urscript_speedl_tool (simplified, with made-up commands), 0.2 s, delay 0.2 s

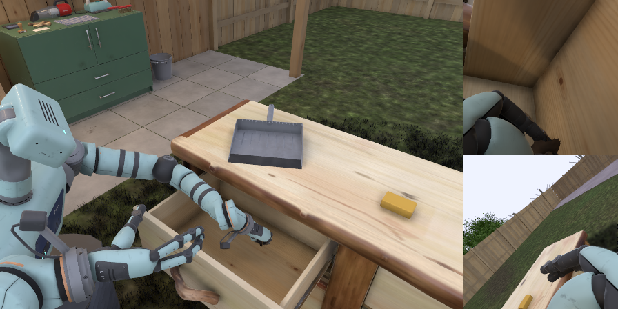R -93 350 329, 43 6 90, 90 5 -43, 81, tips 13 -10 103, 18 89 104, 3 90 105. L 98 845 705, 12 91 39, -98 4 22, 0, tips 12 -29 104, 14 -45 105, 5 -37 58. Camera 1556, 0 57 82, 100 0 0

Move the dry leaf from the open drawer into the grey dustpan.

right: speedl(in_tool([0.000, 0.000, 0.000, 0.00, 0.00, 0.00]), a=5)
right: rq_move(0)
right: set_thumb([0.000, 0.000, 0.000])
right: set_index([0.000, 0.000, 0.000])
right: set_middle([0.000, 0.000, 0.000])
left: speedl(in_tool([0.014, 0.036, -0.228, -0.12, 0.35, 0.53]), a=5)
left: rq_move(255)
left: set_thumb([0.000, 0.000, 0.000])
left: set_index([0.000, 0.000, 0.000])
left: set_middle([0.000, 0.000, 0.000])
